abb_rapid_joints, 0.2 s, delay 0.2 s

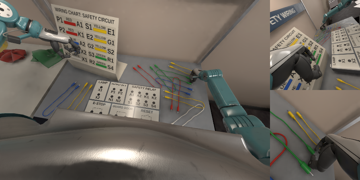R joints 28 31 -22 69 23 -50 22, 559 -373 817, 0 1 -100, 98 -17 0, 9, tips 18 30 106, 18 64 107, 6 43 74. L joints 35 70 -19 95 105 -82 -38, 419 381 1078, -15 -10 -98, -58 82 0, 9, tips 18 -30 107, 18 -64 107, 6 -43 74. Torso joints 390. Base. Camera 104 9 1425, 44 6 -90, 14 -99 0
T_ROB_R: MoveAbsJ [28.3,31.2,-22.4,69.2,23.5,-49.6,22.4], vmax, fine, tool0;
T_ROB_R: g_MoveTo 9.2;
T_ROB_R: Set_thumb [17.7,29.6,106.5];
T_ROB_R: Set_index [17.8,64.2,107.4];
T_ROB_R: Set_middle [6.4,43.5,74.3];
T_ROB_L: MoveAbsJ [34.9,69.6,-18.8,94.5,104.8,-82.5,-38.2], vmax, fine, tool0;
T_ROB_L: g_MoveTo 9.2;
T_ROB_L: Set_thumb [17.7,-29.7,106.7];
T_ROB_L: Set_index [17.8,-64.4,107.4];
T_ROB_L: Set_middle [6.3,-43.3,74.1];
Set_torso [389.5];
Set_base [0.0,0.0,0.0];

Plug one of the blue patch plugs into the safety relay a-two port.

T_ROB_R: MoveAbsJ [28.4,31.1,-22.4,68.9,23.5,-49.4,22.3], vmax, fine, tool0;
T_ROB_R: g_MoveTo 1.8;
T_ROB_R: Set_thumb [17.7,34.6,106.4];
T_ROB_R: Set_index [17.8,59.2,107.4];
T_ROB_R: Set_middle [6.2,43.5,75.0];
T_ROB_L: MoveAbsJ [35.7,68.0,-19.5,97.5,103.8,-81.7,-35.1], vmax, fine, tool0;
T_ROB_L: g_MoveTo 10.2;
T_ROB_L: Set_thumb [18.0,-29.4,106.7];
T_ROB_L: Set_index [17.8,-65.4,108.4];
T_ROB_L: Set_middle [6.2,-43.4,73.6];
Set_base [0.0,0.1,0.0];
